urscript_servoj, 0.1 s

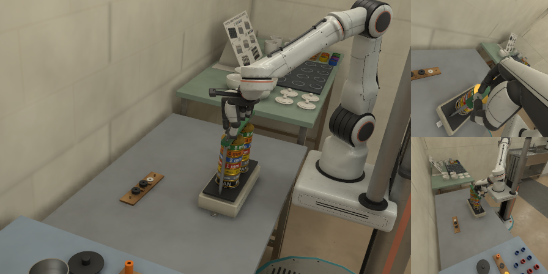R joints -52 1 115 -70 102 92, 420 216 1042, 4 -8 -100, 50 -86 9, 7, tips 24 45 155, 26 84 157, 9 63 93, -14 60 83, -31 58 75. Torso joints 493. Base. Camera 60 1488 1688, 29 -84 -45, -93 -37 9
servoj([-0.9111, 0.0176, 2.0125, -1.2275, 1.7777, 1.6025])
rq_move(242)
set_thumb([0.024, 0.045, 0.155])
set_index([0.026, 0.084, 0.157])
set_middle([0.009, 0.063, 0.093])
set_ring([-0.014, 0.060, 0.083])
set_little([-0.031, 0.058, 0.075])
set_torso([0.493])
set_base([0.000, 0.000, 0.0000])

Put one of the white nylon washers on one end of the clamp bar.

servoj([-0.9127, 0.0201, 2.0296, -1.2192, 1.7572, 1.6249])
rq_move(255)
set_thumb([0.025, 0.048, 0.153])
set_index([0.026, 0.081, 0.155])
set_middle([0.009, 0.062, 0.094])
set_little([-0.030, 0.058, 0.076])
